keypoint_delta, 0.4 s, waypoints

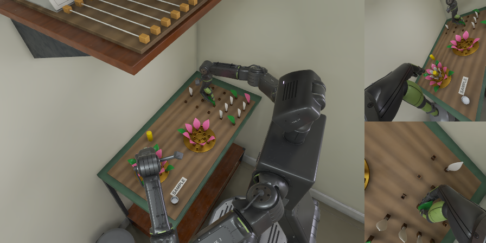R 134 1135 1080, 57 73 -38, -61 68 40, 2, tips 15 38 124, 23 55 125, 6 55 125, -9 40 61, -21 40 55. L -151 882 487, 0 100 0, 31 0 -95, 96, tips 15 12 123, 21 -106 124, 4 -106 125, -13 -107 122, -28 -104 102. Base. Camera 1192, -3 78 63, 100 4 0

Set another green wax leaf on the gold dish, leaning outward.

R500480499491503492497497490t502515495i499492497m499492496r500500496l500501497 L500500500t500500500 B500500500
